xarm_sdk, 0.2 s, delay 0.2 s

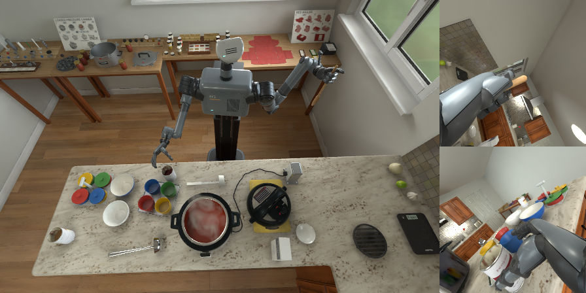R 388 -381 104, 81 52 -26, 54 -84 1, 96, tips 17 -11 123, 29 102 125, 6 104 124, -18 104 121. L 13 541 544, 85 -40 34, -43 -90 1, 0, tips 57 -99 77, 25 -46 57, 6 -44 53, -14 -42 47. Base. Camera 922 70 1272, -51 -7 -86, -11 99 -1
right.set_servo_cartesian([388.3, -380.6, 103.8, 178.2, -74.8, 34.5])
right.set_gripper_position(850)
right.move_thumb(16.7, -10.6, 122.6)
right.move_index(28.7, 102.2, 124.8)
right.move_middle(5.6, 104.4, 124.3)
right.move_ring(-17.7, 104.0, 121.3)
left.set_servo_cartesian([13.5, 540.7, 544.3, 1.0, -69.8, 153.7])
left.set_gripper_position(0)
left.move_thumb(57.0, -98.9, 77.1)
left.move_index(25.3, -45.6, 56.6)
left.move_middle(5.6, -43.8, 53.1)
left.move_ring(-13.6, -41.5, 46.9)
base.move(0.0, 0.0, 0.0)

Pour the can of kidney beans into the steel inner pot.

right.set_servo_cartesian([397.1, -375.4, 97.8, 177.0, -74.4, 35.7])
right.move_thumb(16.9, -10.0, 122.4)
right.move_index(28.6, 103.7, 124.0)
right.move_middle(5.6, 103.8, 124.1)
right.move_ring(-17.6, 104.1, 121.3)
left.set_servo_cartesian([12.8, 540.8, 544.3, 1.0, -69.8, 153.7])
left.move_index(25.3, -46.9, 55.6)
left.move_middle(5.6, -46.7, 52.4)
left.move_ring(-13.7, -42.7, 46.1)
